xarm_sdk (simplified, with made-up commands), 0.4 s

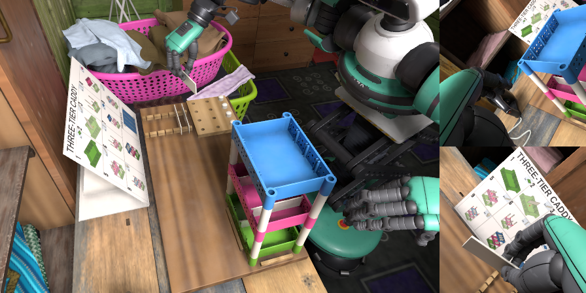R 608 -226 296, 0 -2 -100, 99 16 0, 0, tips 15 39 124, 24 53 125, 7 52 125, -10 42 56, -22 42 51. L 520 364 360, 17 -18 -97, -67 70 -25, 96, tips 15 12 123, 21 -106 124, 4 -106 125, -12 -107 122, -28 -104 102. Base. Camera 863 449 752, -34 -61 -72, -89 45 4
right.set_servo_cartesian([608.2, -226.1, 296.1, -179.9, 1.3, 99.3])
right.set_gripper_position(0)
right.move_thumb(15.1, 39.4, 123.9)
right.move_index(23.8, 53.3, 124.7)
right.move_middle(6.8, 52.4, 125.2)
right.move_ring(-9.9, 41.9, 56.2)
right.move_little(-21.8, 41.9, 51.0)
left.set_servo_cartesian([519.6, 363.7, 359.9, -165.4, -0.1, -136.0])
left.set_gripper_position(850)
left.move_thumb(15.1, 12.1, 123.1)
left.move_index(21.1, -105.7, 124.2)
left.move_middle(4.0, -106.2, 125.3)
left.move_ring(-12.5, -106.9, 121.5)
left.move_little(-28.1, -104.4, 102.2)
base.move(0.0, 0.0, 0.0)

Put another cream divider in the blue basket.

right.set_servo_cartesian([596.1, -132.1, 341.6, -179.4, 2.3, 115.4])
right.move_thumb(16.8, 51.0, 119.5)
right.move_index(22.7, 48.7, 122.9)
right.move_middle(5.3, 46.3, 122.3)
right.move_ring(-10.3, 41.5, 56.8)
right.move_little(-21.4, 41.9, 50.8)
left.set_servo_cartesian([519.3, 363.9, 360.2, -165.3, -0.1, -136.0])
base.move(0.1, 0.0, 0.0)
